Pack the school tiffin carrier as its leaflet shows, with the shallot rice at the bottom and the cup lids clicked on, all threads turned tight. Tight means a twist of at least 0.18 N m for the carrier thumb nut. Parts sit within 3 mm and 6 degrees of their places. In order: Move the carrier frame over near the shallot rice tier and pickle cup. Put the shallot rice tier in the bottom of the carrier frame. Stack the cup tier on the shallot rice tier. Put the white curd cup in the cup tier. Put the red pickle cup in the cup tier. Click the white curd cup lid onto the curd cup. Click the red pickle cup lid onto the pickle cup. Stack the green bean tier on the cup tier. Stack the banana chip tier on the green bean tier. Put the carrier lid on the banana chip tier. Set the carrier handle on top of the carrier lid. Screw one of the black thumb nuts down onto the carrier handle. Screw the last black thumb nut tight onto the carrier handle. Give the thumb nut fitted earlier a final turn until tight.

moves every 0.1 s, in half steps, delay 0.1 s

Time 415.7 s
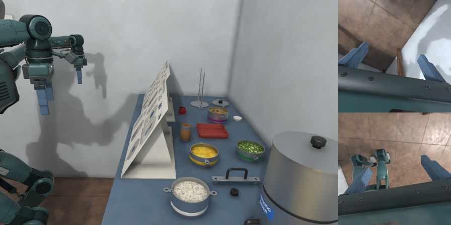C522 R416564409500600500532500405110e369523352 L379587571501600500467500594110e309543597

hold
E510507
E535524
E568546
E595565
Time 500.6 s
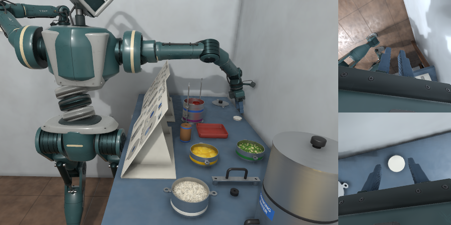C522 R607621557529596501503500400058e546532509 L350552607500600500557500582018e300502552

R498544499
R501524498
R500508500
hold
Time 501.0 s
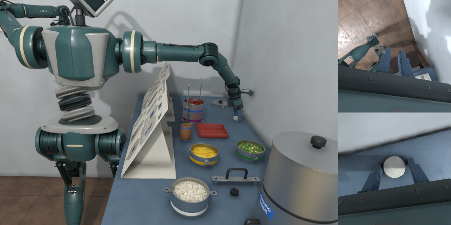C522 R607629557530595501504500400058e546535512 L350552607500600500557500582018e300502552

hold
hold
hold
R500500500500500500476
hold
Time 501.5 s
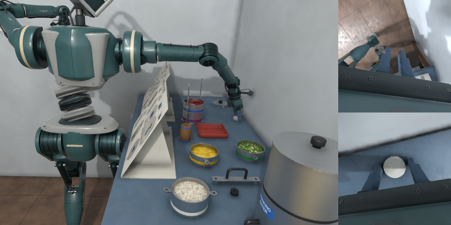C522 R607629557530595501504500400053e546535512 L350552607500600500557500582018e300502552

hold
hold
hold
hold
R498486499
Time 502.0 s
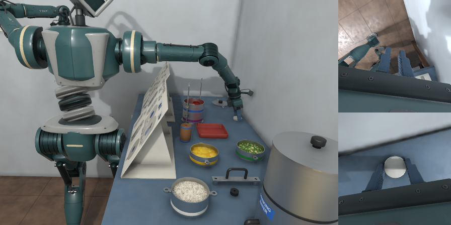C522 R607629557530595501504500400046e546535512 L350552607500600500557500582018e300502552

R495464497
R477458492
R449470486e495464451
R440494481
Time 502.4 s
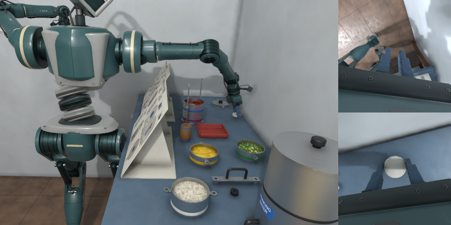C522 R603622556530595501504500400046e546530507 L350552607500600500557500582018e300502552

R452514483501500503500
R473520490
R488514498
hold
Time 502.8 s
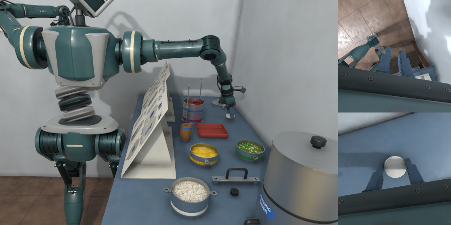C522 R594624553529596501504500400046e545526502 L350552607500600500557500582018e300502552

hold
hold
R502510501
R502522501498500499500
R500524500
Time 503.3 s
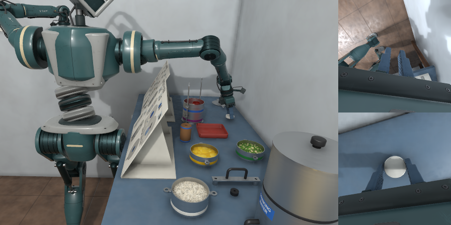C522 R594625553529596501504500400046e545527502 L350552607500600500557500582018e300502552

R500518500
R500508500
hold
hold
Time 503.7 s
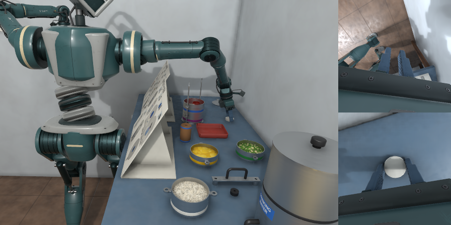C522 R594629553530596501504500400046e545528504 L350552607500600500557500582018e300502552

R500502500500500500511
hold
hold
hold
R501500498500500504500
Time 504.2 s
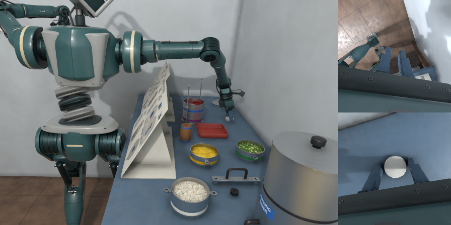C522 R594629553530596501504500400057e545528504 L350552607500600500557500582018e300502552

R501498498500500509500
R500496500500500516500
R497496501499498522500
R497500501499498527500
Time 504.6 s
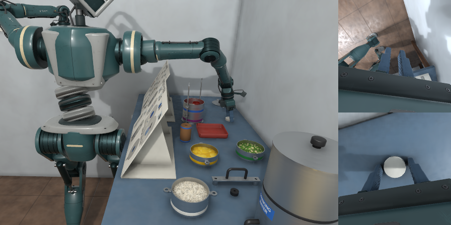C522 R594629553523597501503500400057e545529505 L350552607500600500557500582018e300502552

R496504503499500527500
R497504501499500522500
R497506501500500516500
R497504501501500510500
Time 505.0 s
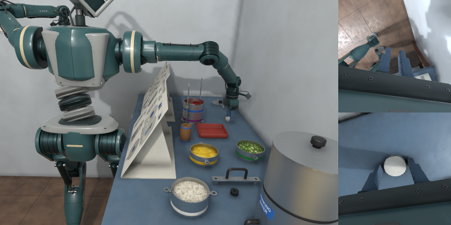C522 R594629553504600500504500400057e546533509 L350552607500600500557500582018e300502552

hold
R501500498
hold
hold
hold
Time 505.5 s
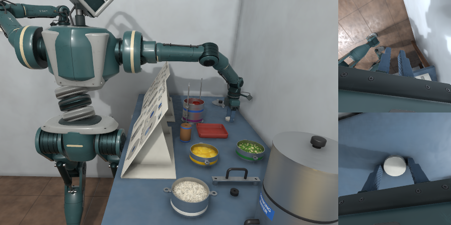C522 R593630553500600500504500400057e546534510 L350552607500600500557500582018e300502552

R500500500500500500477
hold
hold
hold
R500496500
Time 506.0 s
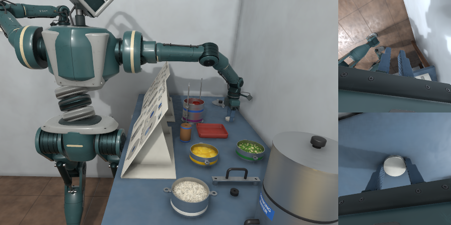C522 R593630553500600500504500400046e546534510 L350552607500600500557500582018e300502552

R498476499
R494452499500498500500
R483426498500488500500
R471408495500478500500
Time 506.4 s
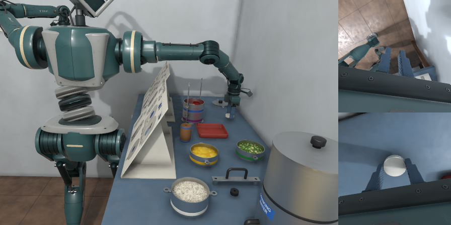C522 R592623553500600500506500400046e546532507 L350552607500600500557500582018e300502552

R463394493500472500500e487458436
R459388491500466500500
R457388490499460502500
R453388490499456502500
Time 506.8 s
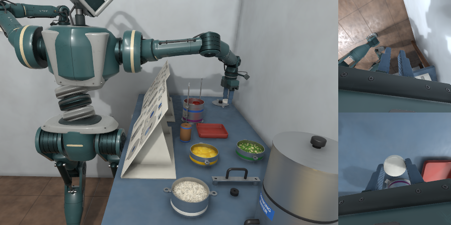C522 R584599551501600501528500404046e543522494 L350552607500600500557500582018e300502552

R446390491499456502500
R436398488500456500500
R419420486500456500500e474480452
R400448482499456502500e471486448
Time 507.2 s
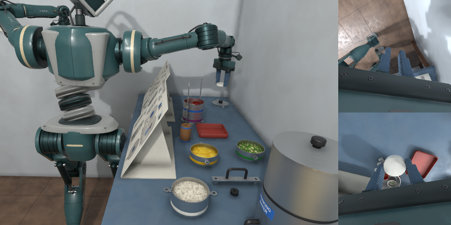C522 R569575548501600501561500421046e536513480 L350552607500600500557500582018e300502552

R388482480499460502500e471488452
R383508477499464502500e472494455
R388534480498470504500
R403552481498476504500
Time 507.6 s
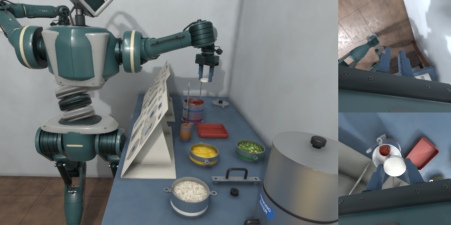C522 R546575544501600500580499440046e530512470 L350552607500600500557500582018e300502552

R441570491
R480580498
R497570501501500503500
R500550500
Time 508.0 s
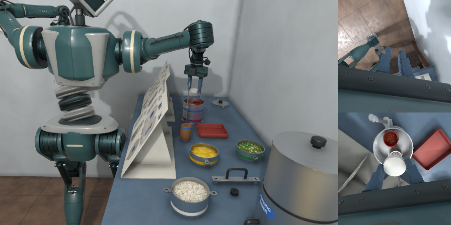C522 R538589543500600499583500444046e531512470 L350552607500600500557500582018e300502552

R500524500
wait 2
R500500500
R498502499
R493514492
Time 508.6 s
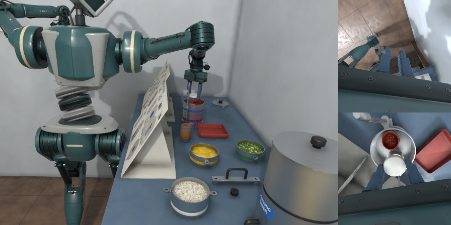C522 R538593543500600500583500444046e532513472 L350552607500600500557500582018e300502552

R488530484
R492540486
R495542493
R499536497e508512507
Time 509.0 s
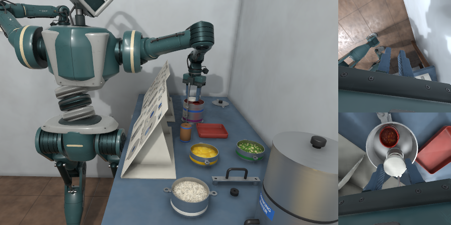C522 R537599540500600500583500444046e531513472 L350552607500600500557500582018e300502552

R500526500
R500518500
R500516500
R500516500
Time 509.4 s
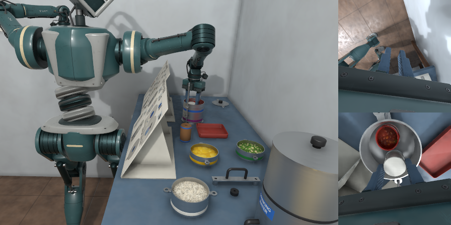C522 R536605540500600500583500444046e533515473 L350552607500600500557500582018e300502552

R500516500
R500514500
hold
R500512500
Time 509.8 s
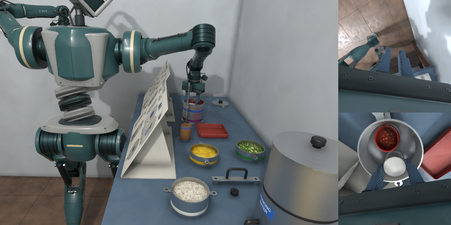C522 R536607540500600500583500444046e534515474 L350552607500600500557500582018e300502552

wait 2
R498508499
R497504501500500500510
R497504501500500500506
hold
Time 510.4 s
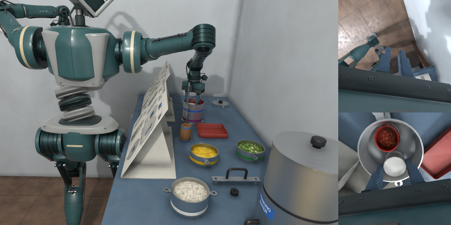C522 R536607540500600500583500444054e534515474 L350552607500600500557500582018e300502552

hold
R500494500
R500478500
R500456500
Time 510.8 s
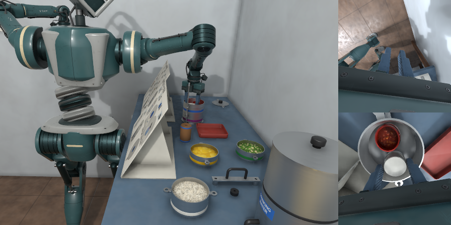C522 R536606540500600500583500444052e534515474 L350552607500600500557500582018e300502552

R500434500
R501422498e480490471
R510416490499506502500e476492469
R527418480499518502505e472488469
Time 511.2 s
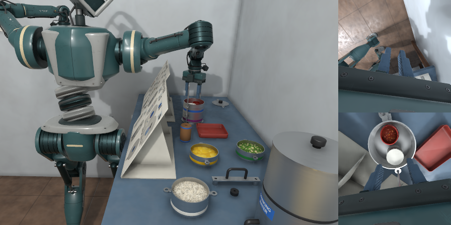C522 R537589539500600500582500443052e528512468 L350552607500600500557500582018e300502552

R550432463500548500500e465482467
R571444450500578500507e464478469
R577452446499590502500e470476479
R574456447499590502503e475476487
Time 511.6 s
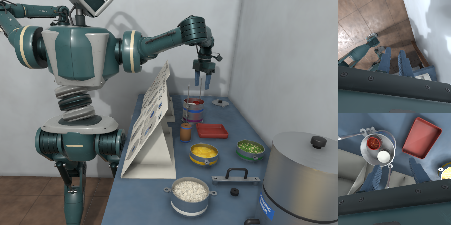C522 R550576530499600500544500410062e521507461 L350552607500600500557500582018e300502552

R566460454500578500500e480478491
R556466460500564500500e488482498
R544474469498544499500
R533482477498526499500
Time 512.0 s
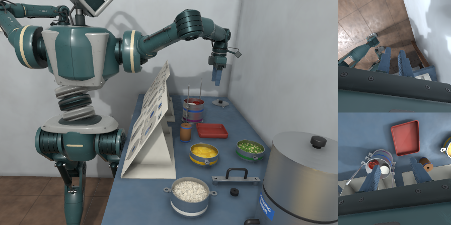C522 R563569521499600500497500400065e518503460 L350552607500600500557500582018e300502552

R517490489500514500500
R505496496
hold
hold
B499500500
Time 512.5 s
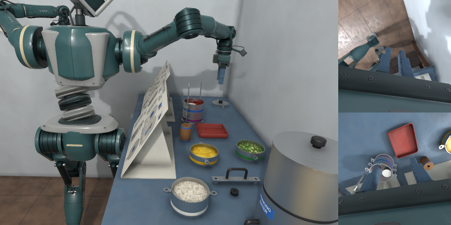C522 R565567519499600500491500400065e518503461 L350552607500600500557500582018e300502552

B495500499
B488500496
B479501493
B471501491
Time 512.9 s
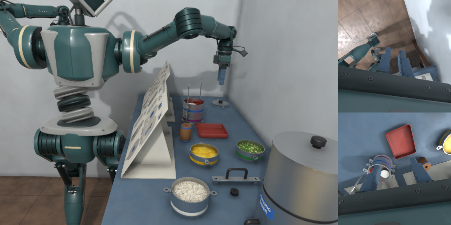C522 R565567515500600500490500400065e518503458 L351552604500600500558500582018e300502550

B463501489
B456501487
B450501485
B444502483
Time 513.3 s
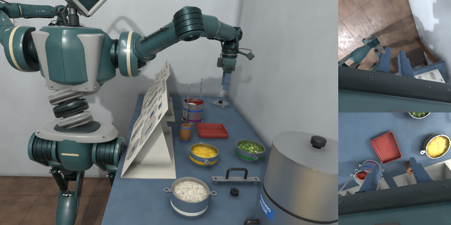C522 R565567488500600500486500401065e516503432 L356552587500600500561500579018e303502534

B439502482
B435502481
B432502479
B430502478
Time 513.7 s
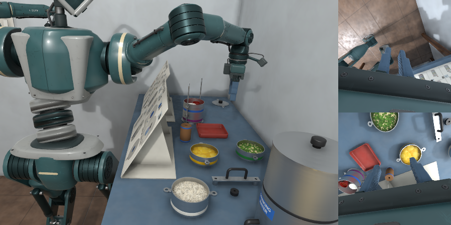C522 R565567457500600500481500402065e513503407 L360552565500600500565500576018e304502518

B430502479
B430503479
B431503479
B433502480
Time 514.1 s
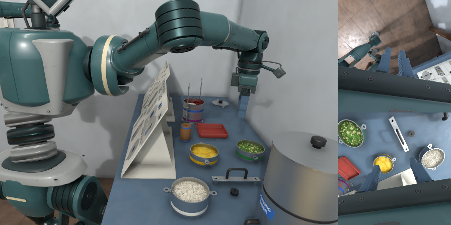C522 R561567411500600500474500403065e504503361 L365552534500600500570500571018e305502489

B437502481
B442502482
B447502484
B452501486
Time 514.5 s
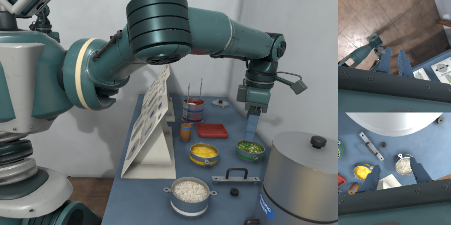C522 R555567377500600500469500405065e497503330 L366552511500600500574500567018e305502469

B460501488
B467501490
B475500492
B484500495
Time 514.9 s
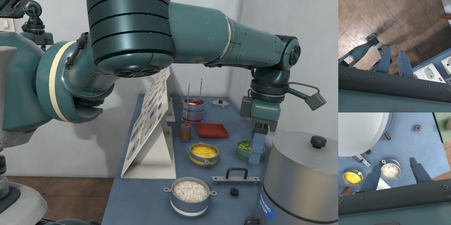C522 R551567358500600501466500406065e491503313 L367552497500600500576500565018e304502457

B492500497
hold
hold
hold
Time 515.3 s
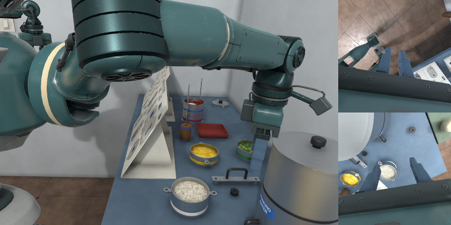C522 R551567355500600500465500406065e491503310 L367552495500600500577500564018e304502456

hold
R512486486
R523470471
R537456455e506520493
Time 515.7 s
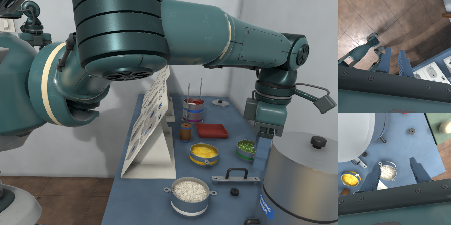C522 R553564352500600500465500406065e491503311 L367552495500600500577500564018e304502456

R549452442e514524495
R563470425e521516505
R572494412
R570532414499500498500
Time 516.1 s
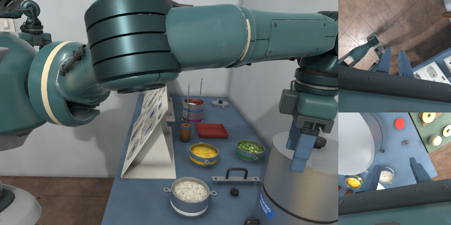C522 R564557339499600501465500406065e494506310 L367552495500600500577500564018e304502455

R560566428
R538588454
R517596479
R505598495
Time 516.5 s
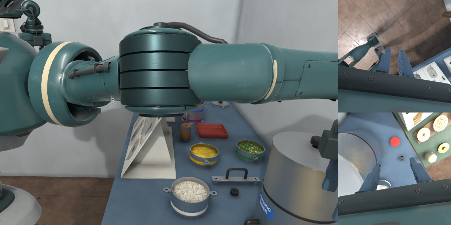C522 R575572326500600500465500406065e500513312 L367552495500600500577500564018e304502455

R502596500
R500596502500502500500
R500594502
R500588500
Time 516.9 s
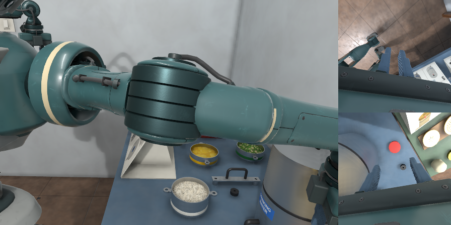C522 R575593326500600500465500406065e502521311 L367552495500600500577500564018e304502455

R500582500
R500566500
R500546500
R500522500
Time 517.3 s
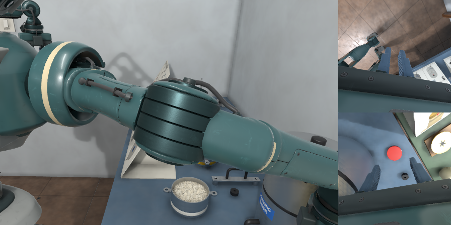C522 R575609326500600500465500406065e505527312 L367552495500600500577500564018e304502455

hold
hold
R498522501500500500497
R498548501
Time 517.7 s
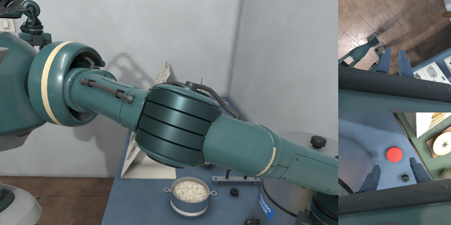C522 R575612326500600500465500406064e506529313 L367552495500600500577500564018e304502455

R499566504502500500494
R499572504
R498562501
R500544500
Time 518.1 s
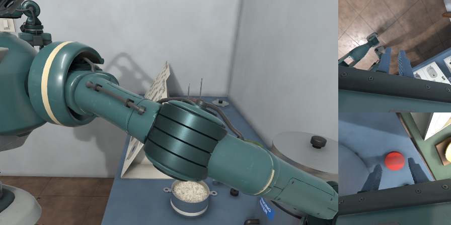C522 R574625327499600501465500406058e508534315 L367552495500600500577500564018e304502455

R500524500
hold
hold
R500500500500500500476
hold
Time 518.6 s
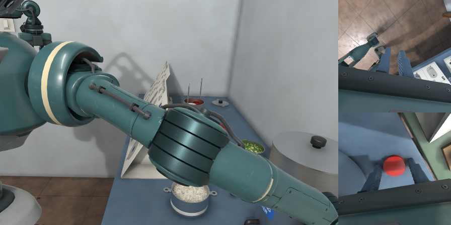C522 R574629327500600500465500406058e510537316 L367552495500600500577500564018e304502455

hold
hold
R500496498
R500476498
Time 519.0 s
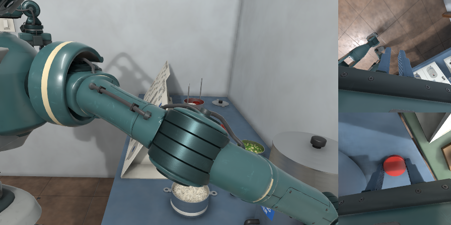C522 R575629327500600501465500406046e510537316 L367552495500600500577500564018e304502455

R498450500e485478486 Le500500500
R498426501
R500410500
R500402500500500500500
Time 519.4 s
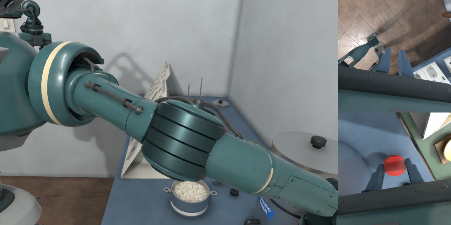C522 R574617327500600500465500406046e506530313 L367552495500600500577500564018e304502455

R500400500
R500400500e480464491
R497400503
R488404507500502500500
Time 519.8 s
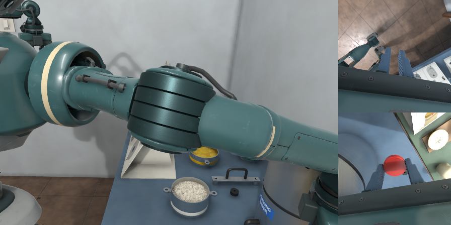C522 R574598327500600500465500406046e503523311 L367552495500600500577500564018e304502455

R475408519500508500500
R447424541500520502500
R422442561500534502500
R414454574502544500500e447456487
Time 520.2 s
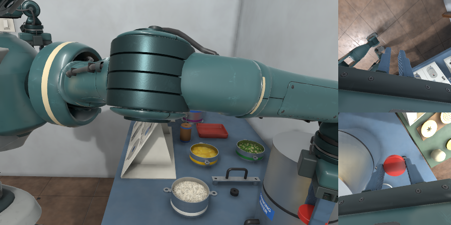C522 R566577333500600500455500411046e493509309 L367552495500600500577500564018e304502455

R416458583501548502500e460474488
R428466594501552502500e482478500
R440476605501556502500e502482509
R450486614501560502500e525482523
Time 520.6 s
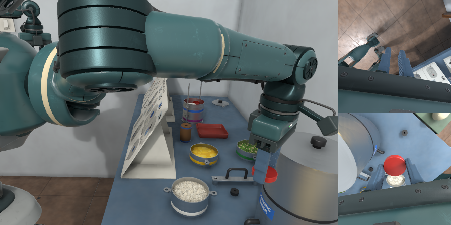C522 R550569351501600500426501433046e488504309 L367552495500600500577500564018e304502455

R459492618501562502500
R469498622501562502500
R475500623502564500500
R477502624502564500500
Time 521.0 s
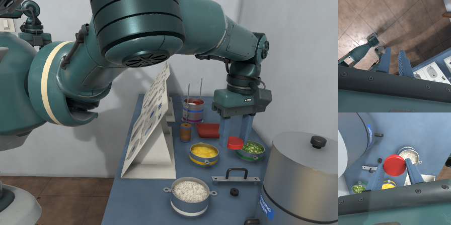C522 R542567374501600499405500467046e496499316 L367552495500600500577500564018e304501455

R477502624502564500500
R482502625502562500500
R493502626502560500500
R505502627504560501500
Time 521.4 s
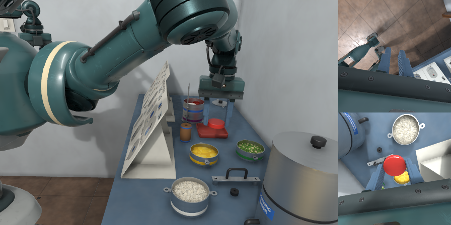C522 R537567403501600499402501519046e513495338 L367552495500600500577500564018e304501455

R514500623504556501500
R522500612502548500500
R531500602502542500500
R537500595502538500500e523514592
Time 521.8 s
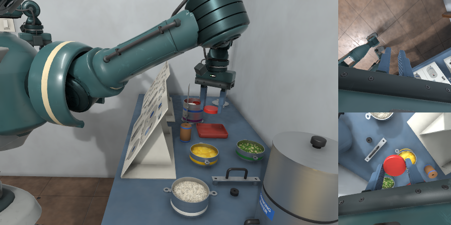C522 R540567426500600499415501552046e522498354 L367552495500600500577500564018e304501455

R542500590502534499500e510504595
R541502578502528499500
R533500559502520499500
R522498536502512499500
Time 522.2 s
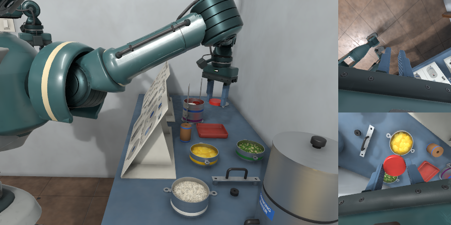C522 R548567444500600499431501572046e524499375 L367552495500600500577500564018e304502455

R511498515
R503498503502500500500
hold
hold
